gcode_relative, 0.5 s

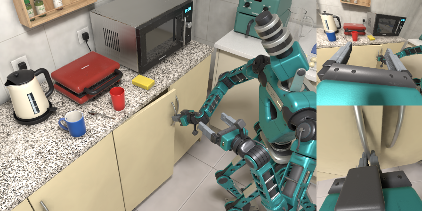R 451 -341 216, 58 -64 -50, -74 -67 0, 11. L 400 156 643, 43 -90 -7, -90 -43 -7, 94. Camera 666 895 1370, -7 -76 -65, -99 11 -2

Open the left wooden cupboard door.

T1 G91 G1 X-46.5 Y93.4 Z0.7 A-0.1 B0.0 C-2.5 S0.0
